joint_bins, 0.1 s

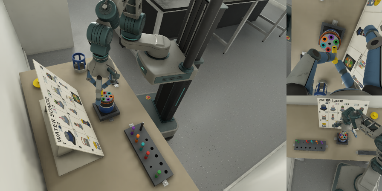R joints 18 -71 14 109 0 57 70, 433 233 195, 0 -1 -100, 95 -30 0, 8, tips 0 -11 156, 97 0 156, 0 16 156, -98 0 156. Torso joints 589. Camera 525 795 819, -32 -57 -76, -94 31 16

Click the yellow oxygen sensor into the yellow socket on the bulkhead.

128 128 129 128 128 127 128 0 128 128 128 128 128 128 128 128 128 128 128 128 128
